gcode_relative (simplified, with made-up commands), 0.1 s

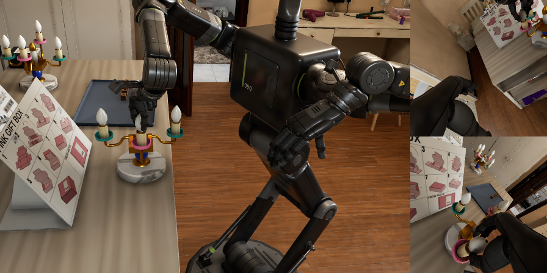R 418 -71 1103, -1 -4 -100, -10 -99 4, 27, tips 15 25 124, 24 68 125, 6 67 125, -10 43 56, -22 42 51. L 236 342 1183, 0 0 -100, -94 34 -1, 96, tips 15 12 123, 21 -106 124, 4 -106 125, -13 -107 122, -28 -104 102. Base. Camera 800 811 1652, -48 -70 -52, -84 54 5

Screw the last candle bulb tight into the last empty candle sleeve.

T1 G91 G1 X0.0 Y0.0 Z0.0 A0.0 B0.0 C4.2 S29.2
T1 M100 (thumb) 0.1 -1.2 0.0
T1 M100 (index) 0.2 1.6 -0.2
T1 M100 (middle) 0.0 1.6 -0.1
